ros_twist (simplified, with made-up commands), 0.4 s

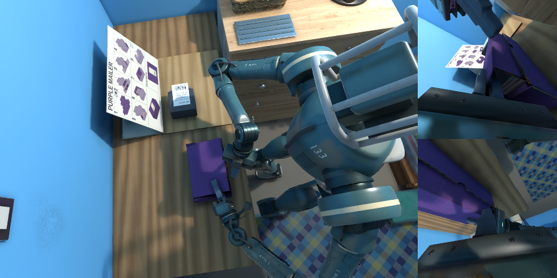R 328 26 920, 24 41 -88, -87 50 0, 0. L 404 44 883, 24 -97 -10, -29 2 -96, 9. Base. Camera 407 212 1822, -1 -35 -94, -99 15 -5

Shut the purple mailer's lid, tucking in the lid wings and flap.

right_twist: {linear: {x: 0.114, y: -0.100, z: 0.035}, angular: {x: 0.00, y: -0.01, z: 0.51}}
right_gripper: {position: 0.000}
left_twist: {linear: {x: 0.001, y: 0.001, z: 0.001}, angular: {x: 0.00, y: 0.00, z: 0.00}}
left_gripper: {position: 0.001}
cmd_vel: {linear: {x: 0.000, y: 0.000}, angular: {z: 0.000}}
